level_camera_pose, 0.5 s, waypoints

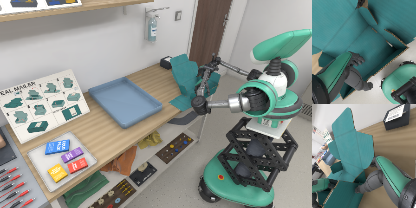R 415 790 1453, -34 39 -86, -86 24 45, 85, tips 14 2 126, 21 100 126, 4 103 125, -12 107 122, -28 104 102. L 415 824 1231, 29 88 -39, 50 -48 -72, 74, tips 15 -3 124, 21 -92 126, 4 -91 126, -13 -92 122, -28 -93 108. Base. Camera 1643, 3 61 79, 100 -5 0
R604698613466539414414524545085t500500500i500500500m500500500r500500500l500500500 L604706558529588461550452428074t500500500i500500500m500500500r500500500l500500500 B500500500

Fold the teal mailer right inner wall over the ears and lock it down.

R610692601474530408410528534086t501497499i500499501m500495500r500488500l500492504 L604708557529586459550450429079t499499500i502487498m500500499 B500500501
